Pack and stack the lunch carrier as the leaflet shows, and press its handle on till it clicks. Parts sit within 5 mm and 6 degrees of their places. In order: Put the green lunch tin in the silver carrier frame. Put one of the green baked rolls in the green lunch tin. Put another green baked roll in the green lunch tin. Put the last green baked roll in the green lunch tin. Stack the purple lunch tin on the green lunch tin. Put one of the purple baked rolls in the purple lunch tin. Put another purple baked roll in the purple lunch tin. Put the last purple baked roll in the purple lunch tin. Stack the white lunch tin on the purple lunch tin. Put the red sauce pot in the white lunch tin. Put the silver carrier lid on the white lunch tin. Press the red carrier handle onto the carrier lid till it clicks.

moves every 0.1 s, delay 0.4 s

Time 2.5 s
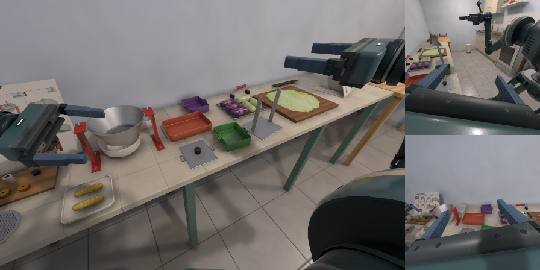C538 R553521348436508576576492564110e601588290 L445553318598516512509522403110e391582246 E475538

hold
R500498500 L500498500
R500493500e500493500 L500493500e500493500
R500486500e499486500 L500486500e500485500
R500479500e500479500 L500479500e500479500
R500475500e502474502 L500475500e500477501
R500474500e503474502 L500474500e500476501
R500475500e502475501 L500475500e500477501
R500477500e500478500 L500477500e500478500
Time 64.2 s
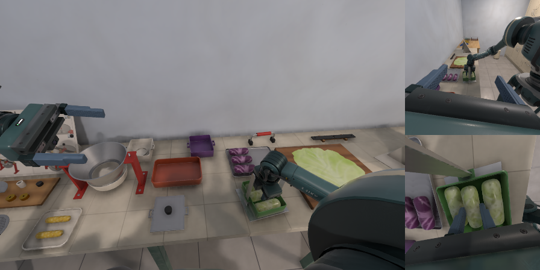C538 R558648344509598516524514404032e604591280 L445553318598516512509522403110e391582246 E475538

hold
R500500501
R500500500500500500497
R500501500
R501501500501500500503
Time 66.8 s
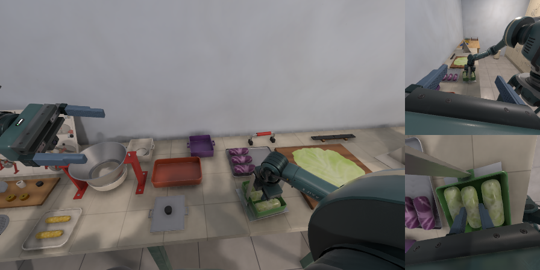C538 R558648343508598517524515404028e605591279 L445553318598516512509522403110e391581246 E475538

R501500499
hold
hold
R500500499499500500510
R500500499499500500504
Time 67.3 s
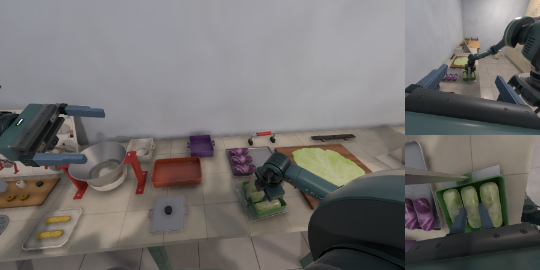C538 R559648342508598517524515404028e606590278 L445553318598516512509522403110e391581246 E475538

hold
hold
R500498500500501500500
R500494500498503501500
R500492500496506502528
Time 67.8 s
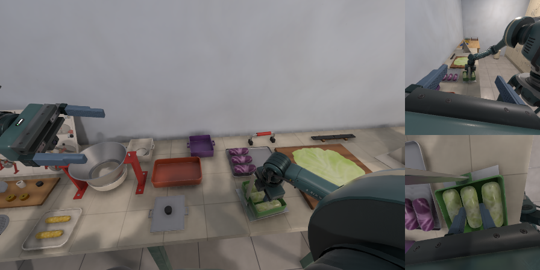C538 R560648342508598517524514404032e606590278 L445553318598516512509522403110e391581246 E475538

R500495499493509502500
R500498499491511503540
R500500499491511503540
R499500499493509503540
R499501499497505501532
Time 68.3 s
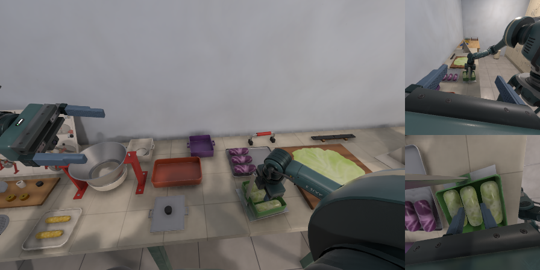C538 R560645342507599512518511402041e606590279 L445553318598516512509522403110e391581246 E475538

hold
R500501500500500500500
hold
hold
hold
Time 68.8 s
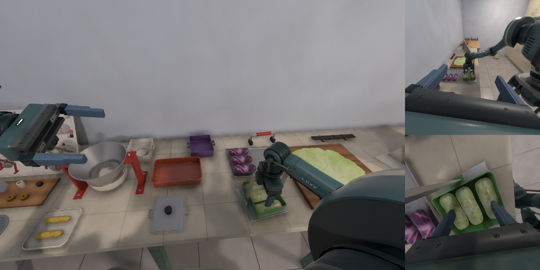C538 R559645341505600500503500400086e602592281 L445553318598516512509522403110e391581246 E475538

R500501499499500500500
R500502498498500500500
R500503498
hold
R500502498
R499502497
R498502496
